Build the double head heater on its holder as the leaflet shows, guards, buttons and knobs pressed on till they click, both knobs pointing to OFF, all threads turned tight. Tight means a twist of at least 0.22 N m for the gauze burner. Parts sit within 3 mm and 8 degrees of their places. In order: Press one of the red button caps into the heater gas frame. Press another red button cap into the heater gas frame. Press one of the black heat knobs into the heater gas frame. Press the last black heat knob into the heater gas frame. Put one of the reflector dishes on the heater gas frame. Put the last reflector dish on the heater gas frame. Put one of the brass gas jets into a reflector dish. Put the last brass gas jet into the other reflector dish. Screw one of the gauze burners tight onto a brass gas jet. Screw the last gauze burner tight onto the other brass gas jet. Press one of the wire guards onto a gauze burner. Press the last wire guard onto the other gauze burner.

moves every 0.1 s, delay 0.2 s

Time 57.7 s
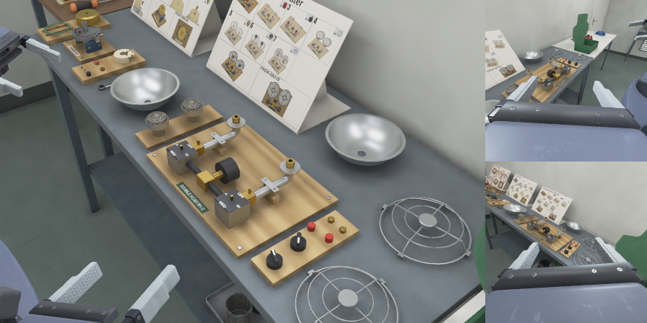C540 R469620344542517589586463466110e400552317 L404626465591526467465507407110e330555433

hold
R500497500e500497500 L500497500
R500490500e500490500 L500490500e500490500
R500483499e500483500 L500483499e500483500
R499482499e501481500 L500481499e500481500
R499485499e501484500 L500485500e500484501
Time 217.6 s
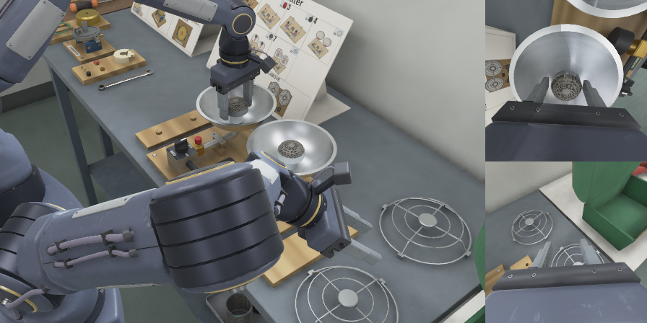C540 R554659385579562502502500400054e496577322 L497668494499600501430500428066e434572465

hold
hold
hold
L498500500500501499493
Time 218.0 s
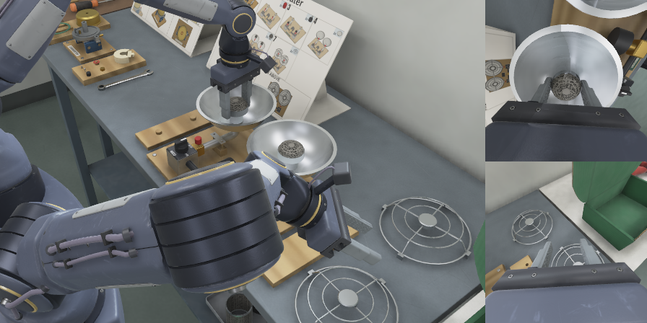C540 R554659385579562502502500400054e496577322 L497668494499600501430500428055e434572465

L498500500500501500504
L498500500500500500500
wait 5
L498500500500522500500
L498500500500544500500
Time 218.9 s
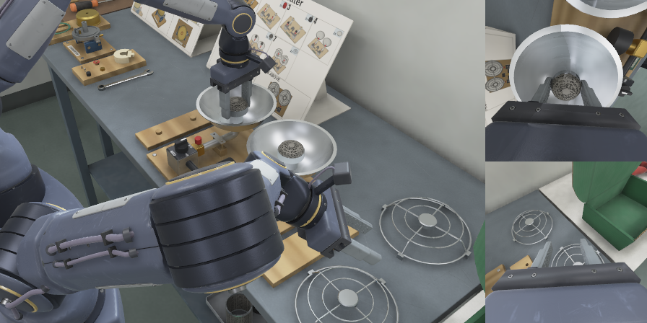C540 R554659385579562502502500400054e496577322 L497668494499600501430500429055e434572466

L498500500500552500500
L498500500500553500500e493504518
L498499500500554501500
L498499500499553501500
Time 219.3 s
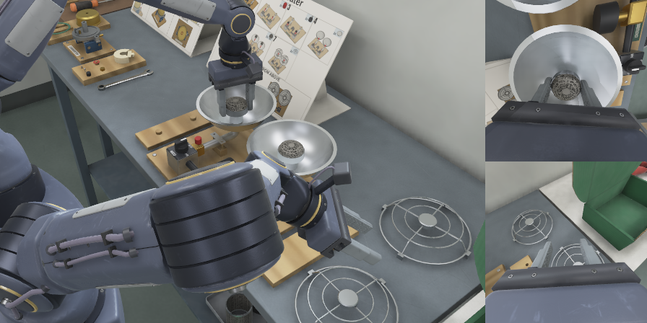C540 R554659385579562502502500400054e496577322 L497668494500600501400500493055e431572471

L498499500499553501500
L498499500500553501500
L498499500500553501500
L498499500500552501500
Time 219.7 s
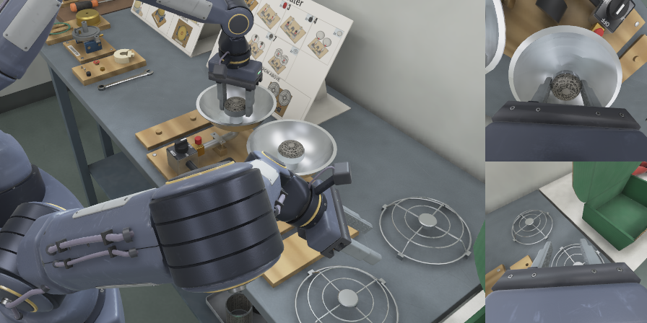C540 R554659385579562502502500400054e496577322 L497668494500600501426500567055e428574477

L498499500500552501500
L498499500500553501500
L498499500500553501500
L498499500500552501500
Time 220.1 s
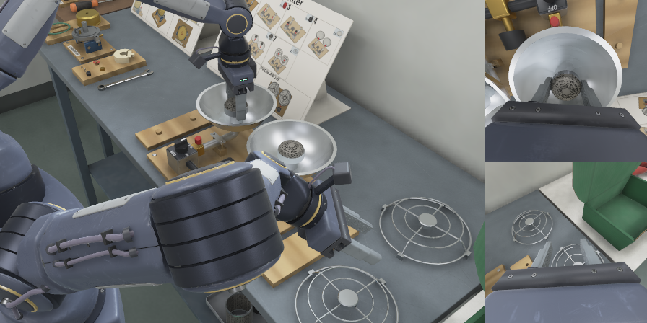C540 R554659385579562502502500400054e496577322 L497668494500600500486500599055e426576483

L498499500500552501500
L498499500500553500500
L498499500500552500500
L498499500500552500500
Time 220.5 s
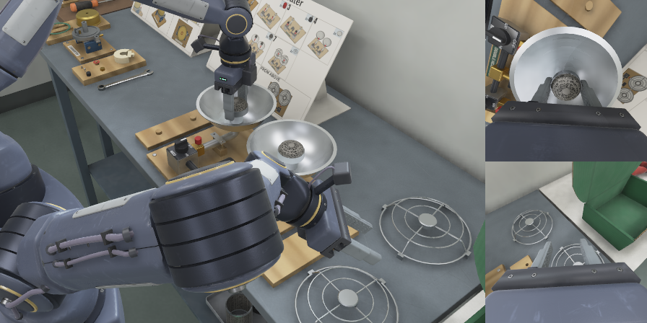C540 R554659385579562502502500400054e496577322 L497668494500600500562500579055e425579487

L498499500500553500500e497511512
L498498500500553501500
L498498500500552501500
L498498500500553501500
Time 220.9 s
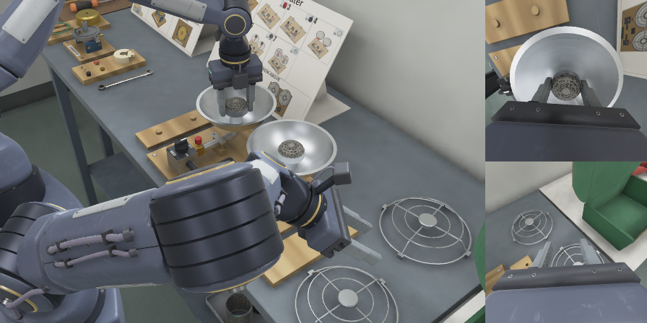C540 R554659385579562502502500400054e496577322 L497668494500600501599500511055e423583491

L498498500500553501500
L498498500500553501500
L498498500500552501500
L498498500500549501511
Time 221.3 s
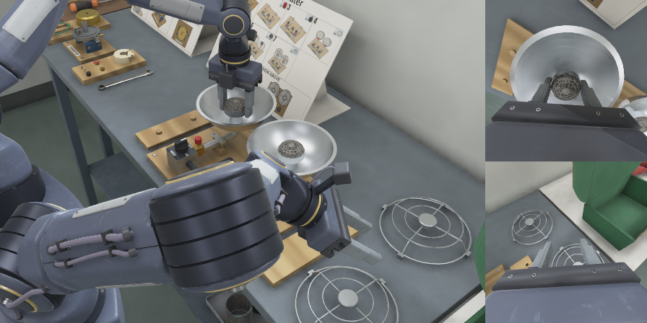C540 R554659385579562502502500400054e496577322 L497668494500600501577500436055e422586495

L498498500500531501500
L498498500500511501500
hold
hold
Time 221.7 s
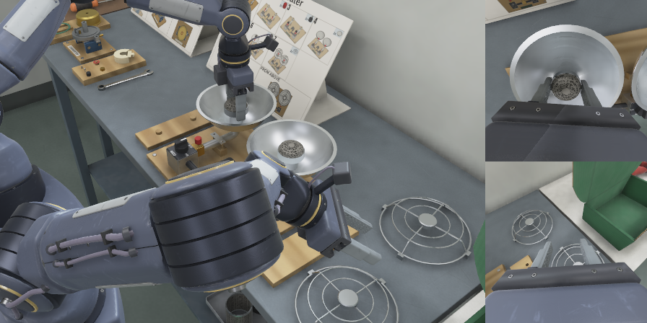C540 R554658385579562502502500400054e496577322 L497668494500600501530501405066e421588496

hold
hold
hold
L499500500500477500500e502500499
L499500500500455500500
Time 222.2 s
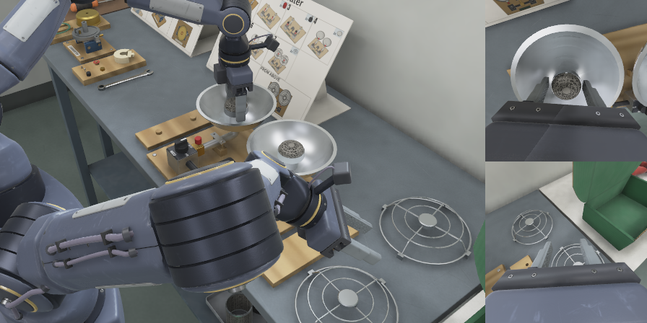C540 R554659385579562502502500400054e496577322 L497668494499600501530501405066e422588496

L499499500500448500500
L499498499501446499500
L499499499501447499500
L499499500500446499500
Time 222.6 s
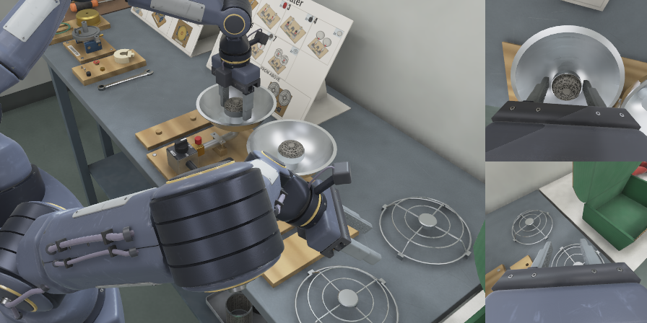C540 R554659385579562502502500400054e496577322 L497668494499600500581501441066e423585494

L499499500500447500500e503496494
L499499500500447500500
L498500500500448500500
L498499500500446499500
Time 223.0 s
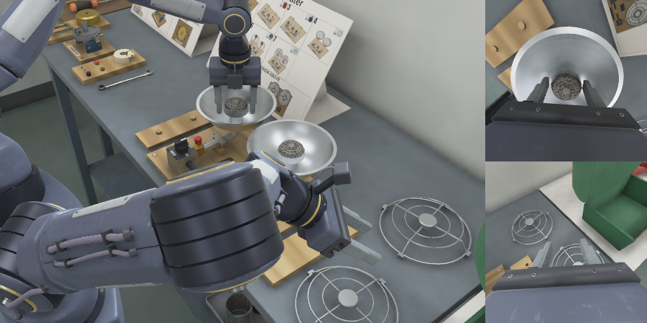C540 R554659385579562502502500400054e496577322 L497668493499600500598500518066e424582490

L499499500500447499500
L499499500500447500500
L499499500500446500500
L499499500500446500500
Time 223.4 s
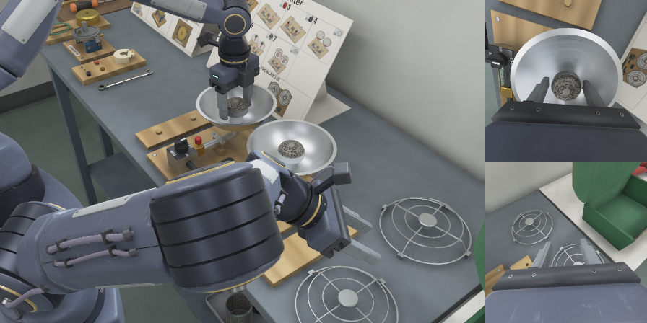C540 R554659385579562502502500400054e496577322 L497668494500600500554500584066e425578486

L499499500501446500500
L499499500501446500500
L498499499500446499500
L498499500500447499500
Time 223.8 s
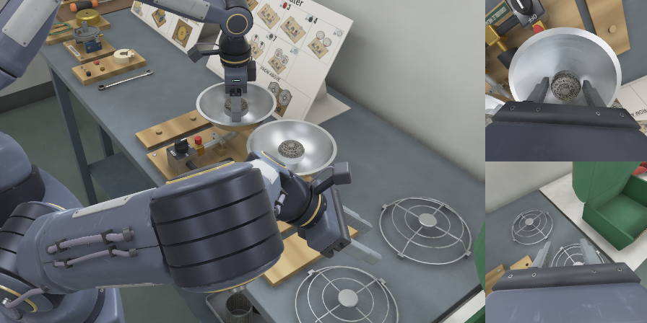C540 R554659385579562502502500400054e496577322 L497668494499600501476499597066e428575480

L499499500500447500500
L499500500500447500500e506499491
L499500500500446499500
L498500500501447499500
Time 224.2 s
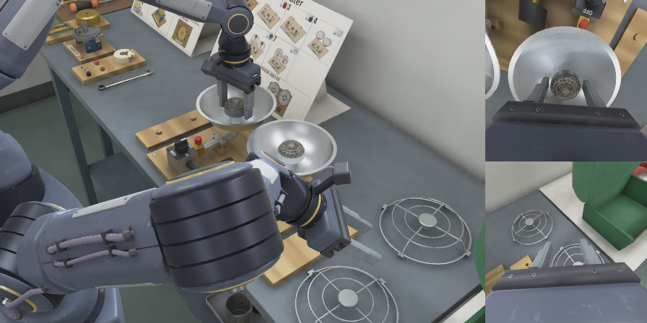C540 R554659385579562502502500400054e496577322 L497668494499600501413499549066e430573475

L498499500501447500500
L499499500500446500500
L499499500500448499500
L499499500500447499500
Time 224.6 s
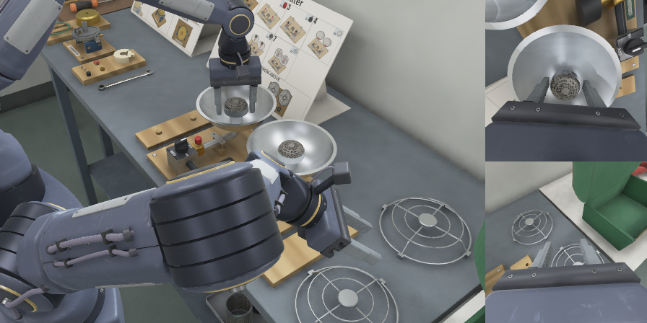C540 R554659385579562502502500400054e496577322 L497668494499600501405499470066e433572469

L499499500500446499500
L499500500500446500500
L498500500501446500500
L498499500501451500500
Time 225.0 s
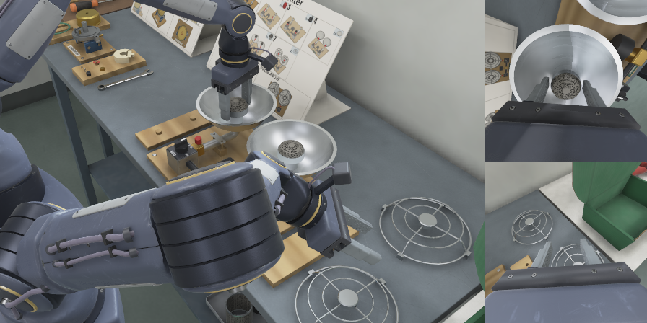C540 R554659385579562502502500400054e496577322 L497668494499600500466500406066e436572463

L498499500500469499500
L499499500500489499500
hold
L499499500500501500483
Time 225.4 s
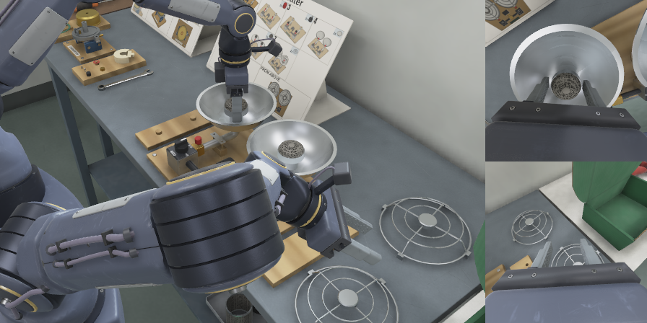C540 R554659385579562502502500400054e496577322 L497668494500600501512501401066e437572459

hold
L498500500500500500500
hold
hold
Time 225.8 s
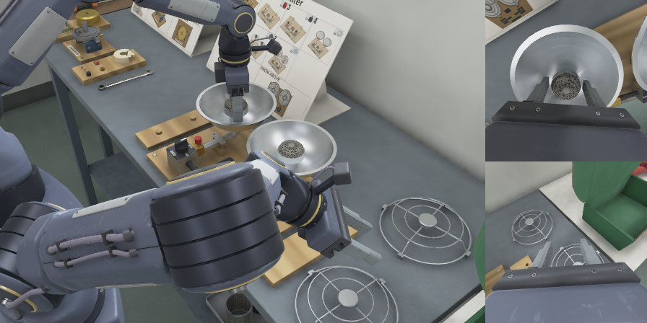C540 R554659385579562502502500400054e496577322 L497668494500600501512501401066e437572459

L499499500
hold
L499499500500500500493
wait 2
L499499500500522500500
L499499500500545500500
L499499500500552500500e493501518
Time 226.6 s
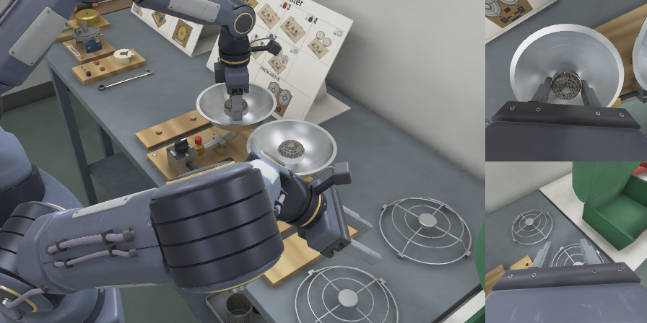C540 R554659385579562502502500400054e496577322 L497668494499600501500501400055e437572460

L499499500500552501500
L499499500500552501500
L499499499499553500500
L499499499499553500500
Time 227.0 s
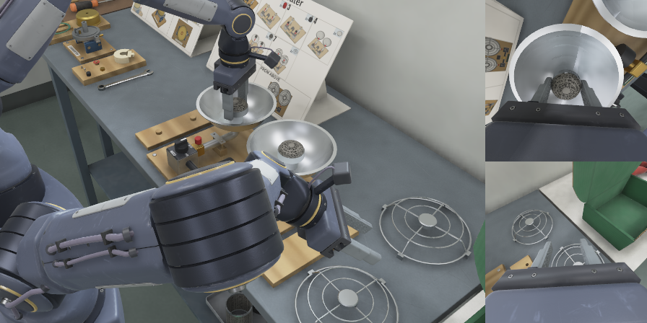C540 R554659385579562502502500400054e496577322 L497668494499600502436501423055e434571466

L499499499499552501500
L498499499499553501500
L498499499499553501500
L498499499499553502500
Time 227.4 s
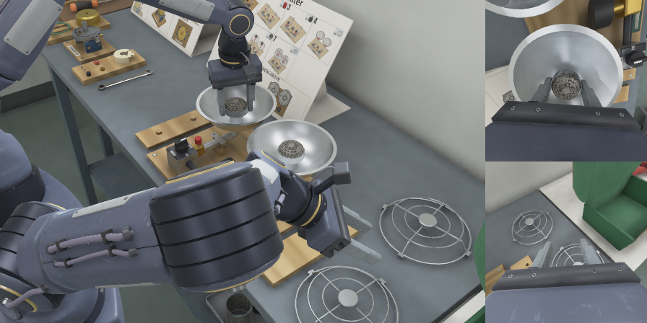C540 R554659385579562502502500400054e496577322 L497668494501600502400501493055e431572472

L498499499500553502500
L498499499500552502500
L498499499500552502500
L497499499500552501500
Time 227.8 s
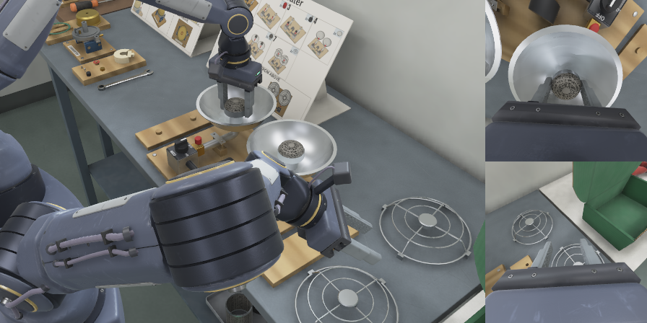C540 R554659385579562502502500400054e496577322 L498668494501600501426500567055e428574478

L497498499500553501500
L497498500500553501500
L497498500500552501500e497509513
L497498500501552501500
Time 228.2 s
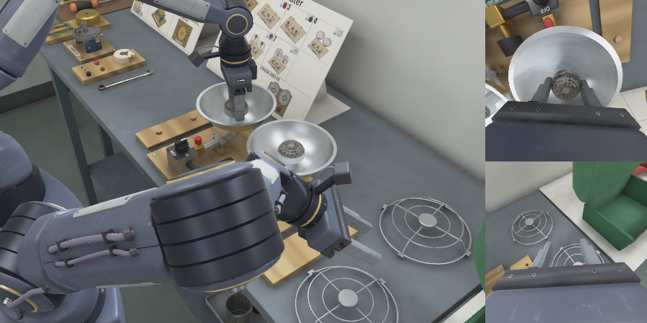C540 R554659385579562502502500400054e496577322 L498668494501600500497500600055e426576483

L497498500500552501500
L497498500500553501500
L498498500500553501500
L498498501500553501500
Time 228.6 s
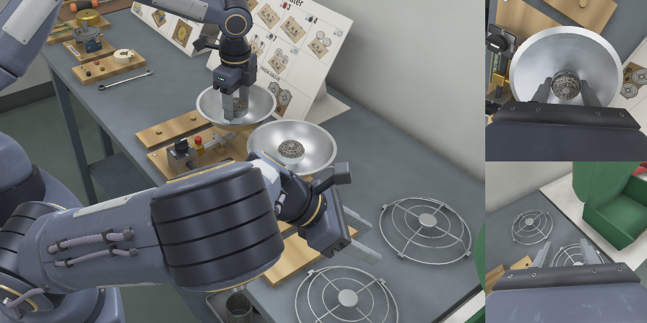C540 R554659385579562502502500400054e496576322 L498668493500600500569500573055e425580488

L498498501500554501500
L498498501500553501500
L498498501500548501500e498511510
L498498501500530501500
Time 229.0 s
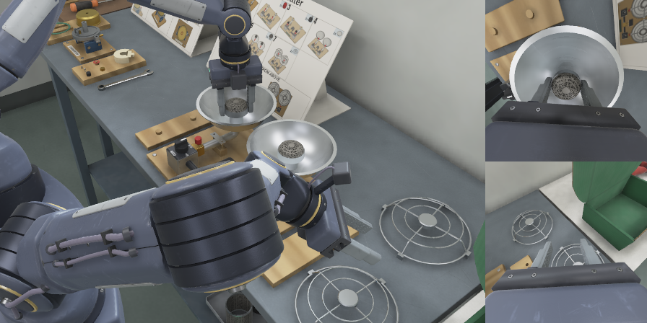C540 R554659385579562502502500400054e496577322 L497668493500600500600500500055e423583492

L498498500500511500500
hold
L498498499500503500504
hold
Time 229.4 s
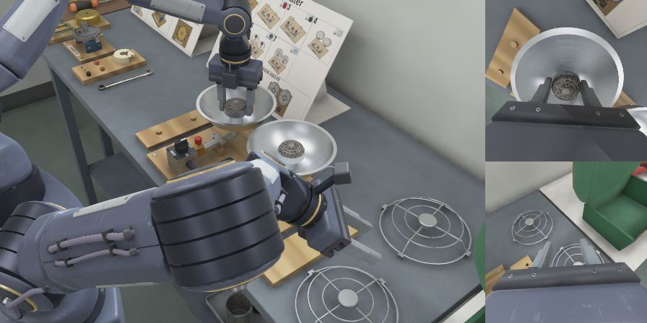C540 R554659385579562502502500400054e496577322 L497668494500600501594500467055e423585494

L498499499500502501513
hold
L498500499
hold
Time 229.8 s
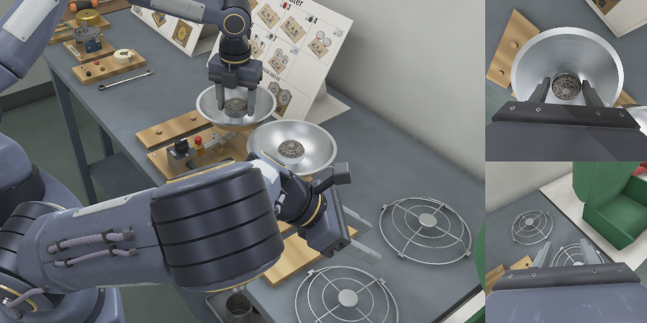C540 R554658385579562502502500400054e496577322 L497668494499600501594501465068e423585493

hold
L499499500
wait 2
R496506497500501501500 L499490500
R494515494500503501500 L499480500
R491523490501507502500 L497468500
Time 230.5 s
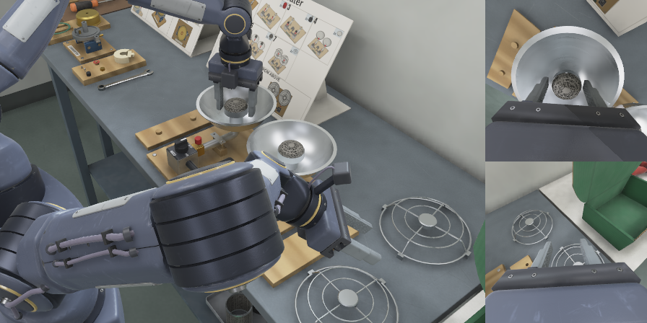C540 R554659385579562501502500400054e496577322 L497667494499600500594501465068e423584493

R488529487501509503500 L493463503
R487532487500510504500 L480468511
R489531489500509503500 L466479518
R493526494500506502500 L457489523
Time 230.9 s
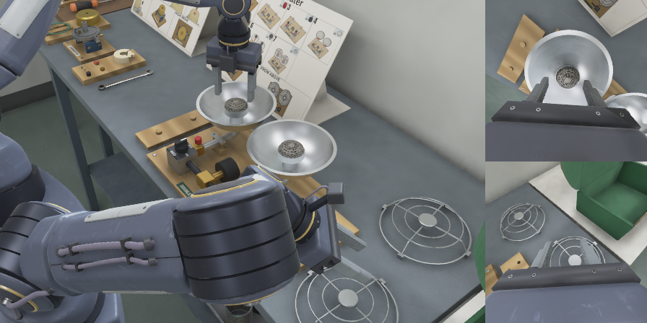C540 R550670380576565494492501400054e503585323 L495654495499600501594501465068e417577492

R497519497500503501500 L456497523
R498511499e507514501 L455501525
L455502525
L456503524
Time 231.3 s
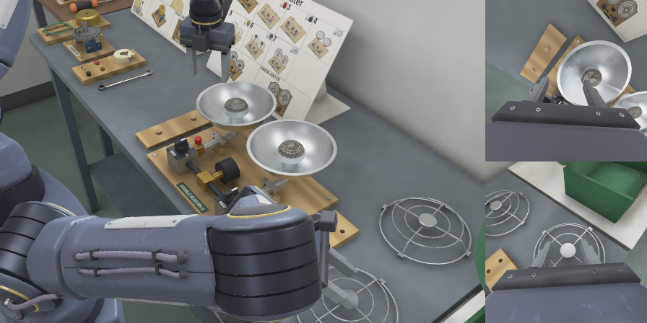C540 R548681378573567488484500401054e507593324 L477650505499600501594501465068e400571495

L456504523
L458504522
L462503520
L471502515
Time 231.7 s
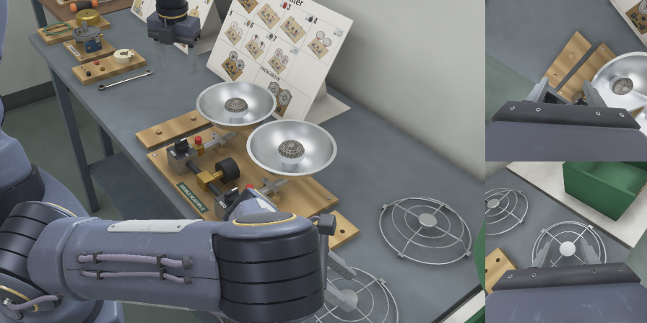C540 R547681378573567488484500401054e507593324 L458652515499600500594501465068e386566495

L478500511
L488499506
L496499502500500500500
hold
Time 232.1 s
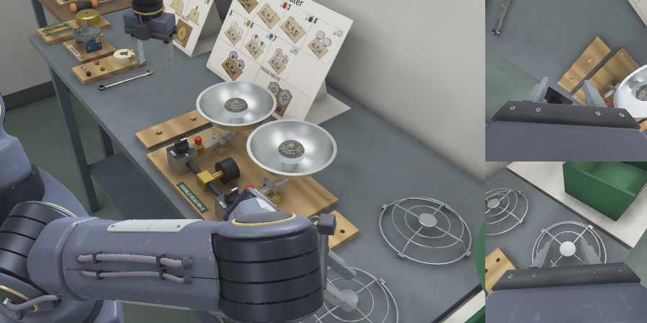C540 R547681378573567488484500401054e507593324 L447653522499600501594501465068e380565494

hold
R500503498
R501507497
R500509498500501500500
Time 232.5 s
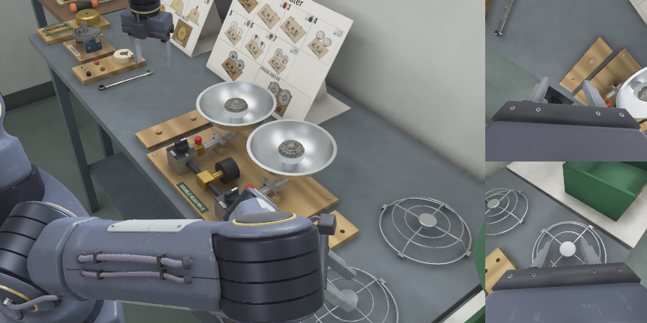C540 R547681378573567488484500401054e508594324 L447653522499600500594501465068e380565494

R499509499
R499505500
hold
hold
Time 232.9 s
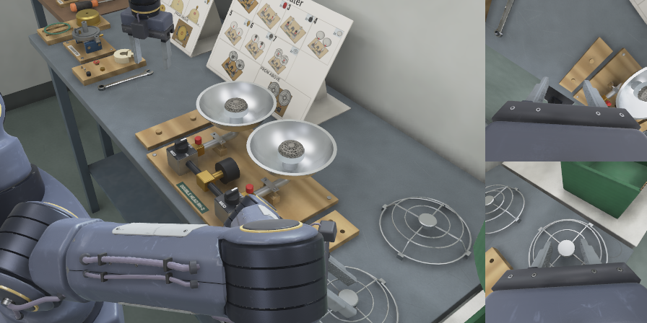C540 R548685377573567487483500402054e509597324 L447653522499600500594501465068e380565494

R499500499500500500460
R499500499500500500460
R499499500500500500460
hold
R499499500500500500460
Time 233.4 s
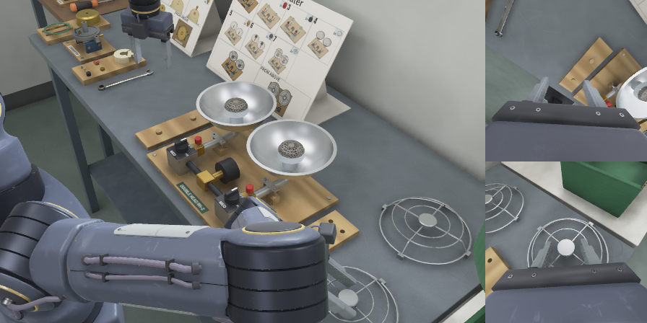C540 R548685377573567487483500402041e509597324 L447653522499600500594501465068e380565494

R500499499500500500490
R500499499500500500490
R499499499500500500490
hold
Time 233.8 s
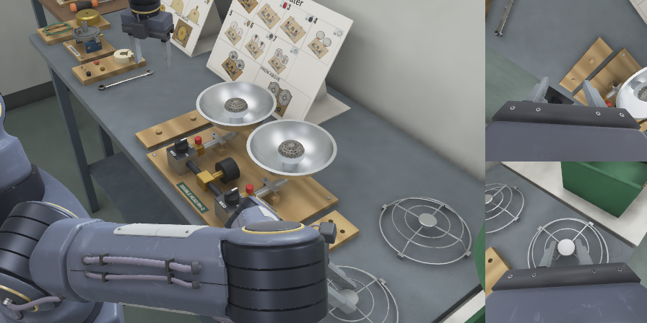C540 R548685377573567487483500402034e509597324 L447653522499600500594501465068e380565494

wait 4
R499490500
R499478501500499500500
R498466503500497500500
R497458506500495500500
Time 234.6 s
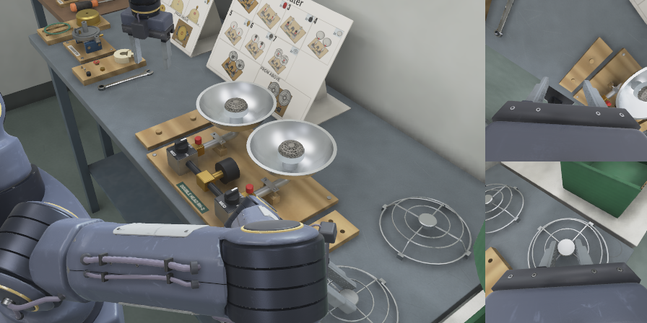C540 R548683378573567487483500401034e507593324 L447653522499600500594501465068e380565494

R494455514500491500500e475464496
R491454522500486500500e472465497
R489457529500483500500e473468500
R486462535500483500500e478474504
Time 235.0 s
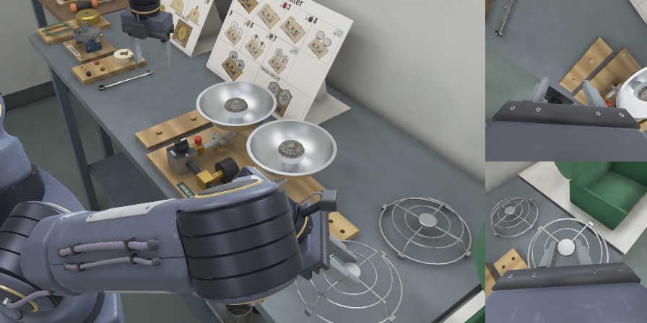C540 R546665382574567495494500400034e496577322 L447653522499600500594501465068e380565494

R484466540500482499500e484480506
R482470543500482500500e489486508
R481475545500482500500e496492509
R481479546501482500500e502497510
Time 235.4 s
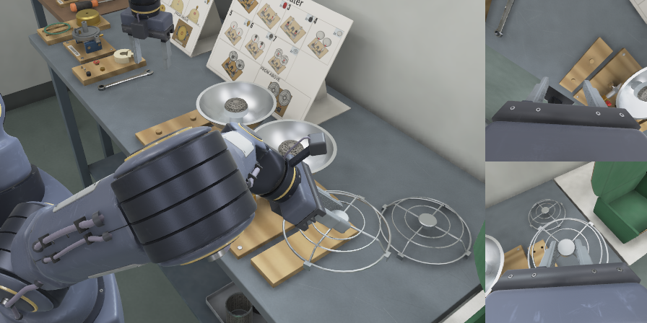C540 R540649398573567515521499402034e488567325 L447653522499600500594501465068e380565494

R480482546501482500500e506500512
R479484548500482500500e511504514
R479487548500483500500e515508517
R478488549500482500500e517509519
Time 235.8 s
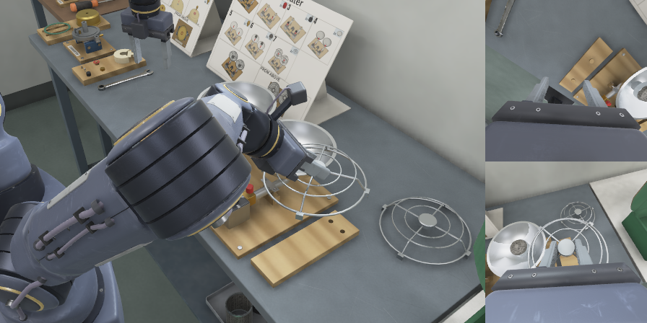C540 R531639422565567536549499413034e491567330 L447653522499600500594501465068e380565494

R477490549501482500500e518511522
R477492547501483500500e518512524
R477494549500482500500e518514527
R477496549500482500500e517516529
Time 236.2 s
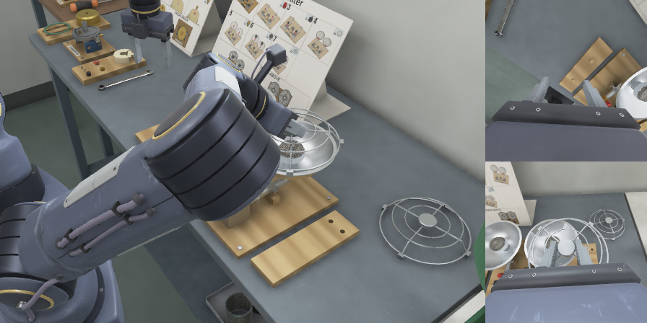C540 R522636441554567550568500427034e498571339 L447653522499600500594501465068e380565494

R477498548501482500500e516517531
R477499547501482500500e515518532 L499499499
R476502548500482500500e514520535
R477505547500483500500e512522537
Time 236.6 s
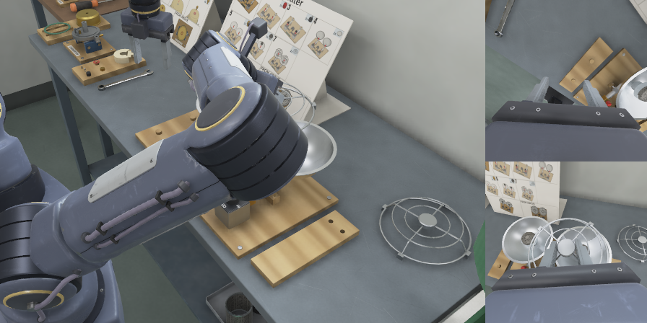C540 R512634466537567564587500451034e505578353 L447653522499600500594501465068e380565494

R477509546501483500500e510524537
R478513543501484500500e508527537
R482521536500488500500e505526533
R486527528500492500500
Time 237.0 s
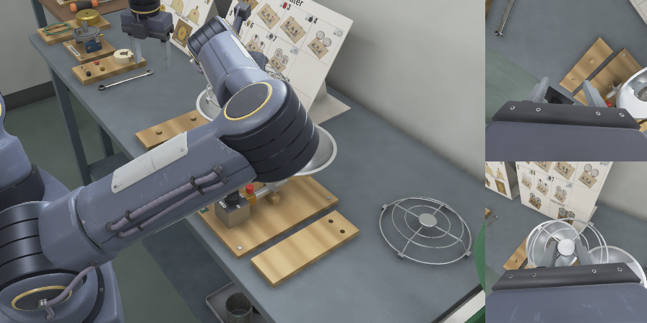C540 R503638484521568571596500472034e510589370 L447653522499600500594501465068e380565494

R492526515501496500500
R497522504501498500500
R499512499
hold
